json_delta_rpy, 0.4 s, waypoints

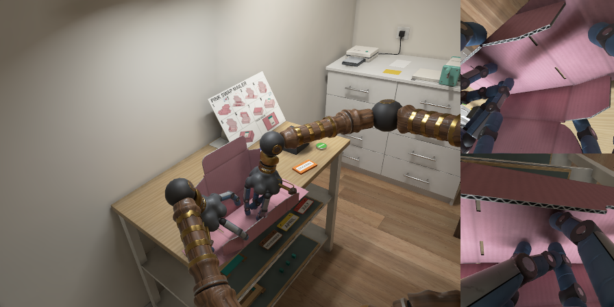R 776 -8 830, 14 15 -98, 61 77 21, 0, tips 0 29 159, 31 4 188, -1 37 190, -31 5 189. L 793 158 869, 1 -51 -86, -4 86 -51, 159, tips 0 89 179, 88 0 179, 0 -89 179, -90 0 179. Base. Camera 172 698 1683, 60 -59 -54, -74 -67 -10

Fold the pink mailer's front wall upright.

{"right": {"position": {"x": -2.9, "y": 0.4, "z": -15.9}, "rotation": {"roll": -0.6, "pitch": 0.6, "yaw": 0.6}, "thumb": {"thumb_x": 0.0, "thumb_y": 1.2, "thumb_z": -1.1}, "index": {"index_x": 23.5, "index_y": -10.0, "index_z": 3.5}, "middle": {"middle_x": 0.0, "middle_y": -2.2, "middle_z": -0.2}, "ring": {"ring_x": -14.3, "ring_y": -3.0, "ring_z": 3.1}}, "left": {"position": {"x": 0.2, "y": -2.7, "z": 1.6}, "rotation": {"roll": 0.6, "pitch": -0.7, "yaw": -1.4}, "grip": 0.79, "thumb": {"thumb_x": 0.0, "thumb_y": -2.9, "thumb_z": 0.0}, "index": {"index_x": -2.9, "index_y": -0.2, "index_z": 0.1}, "middle": {"middle_x": 0.0, "middle_y": 4.5, "middle_z": 1.0}, "ring": {"ring_x": 4.9, "ring_y": -1.5, "ring_z": 1.1}}, "base": {"forward": -0.1, "left": 0.0, "turn_left": 0.0}}
